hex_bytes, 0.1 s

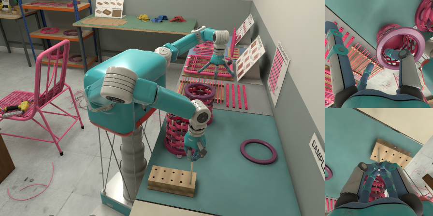R 131 686 707, 0 100 0, -83 0 56, 1, tips 0 -7 122, 7 0 123, 0 8 122, -7 0 123. L 309 599 1272, 0 100 -1, -21 -1 -98, 39, tips 0 26 123, 95 0 110, 0 -26 123, -95 0 109. Base. Camera 880, 1 54 84, 100 -2 0

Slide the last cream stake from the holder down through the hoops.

8038037AF800800800FFF800800800800800800800800800800800800800800800800800800AF5800800800800800800800800800800800800800800800
